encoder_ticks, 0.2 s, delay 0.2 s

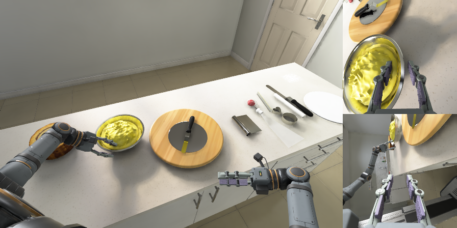R joints 25 1 55 71 -102 -16, 478 -17 1047, -26 92 -29, 8 -28 -96, 35. L joints -1 51 56 103 -67 50, 445 488 972, 42 -53 -74, -91 -21 -37, 42. Torso joints 939. Camera 129 36 1676, 65 29 -70, 41 -91 0
2331,2063,2668,2858,886,1870,35,2036,2630,2690,3217,1285,2616,42,939

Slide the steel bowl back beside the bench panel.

2330,2063,2670,2858,885,1870,35,1983,2688,2729,3287,1293,2622,42,939
